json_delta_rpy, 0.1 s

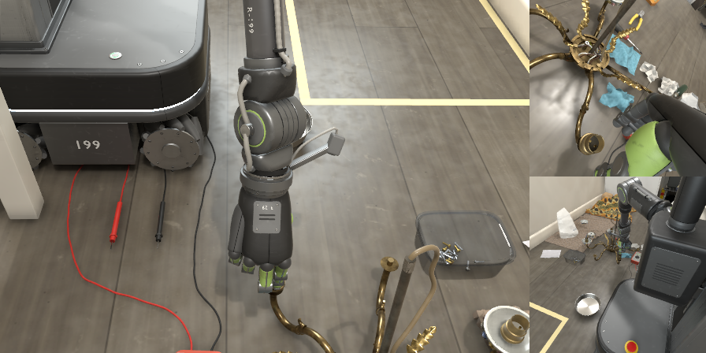R 319 -504 146, -3 30 -95, -3 -95 -30, 52, tips 16 16 113, 26 84 114, 6 85 114, -12 46 64, -26 44 58. Camera 267 -943 756, 6 70 -71, 100 -5 4

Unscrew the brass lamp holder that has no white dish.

{"arm": {"position": {"x": 3.0, "y": 1.2, "z": -3.4}, "rotation": {"roll": 4.0, "pitch": -0.3, "yaw": -10.7}}}
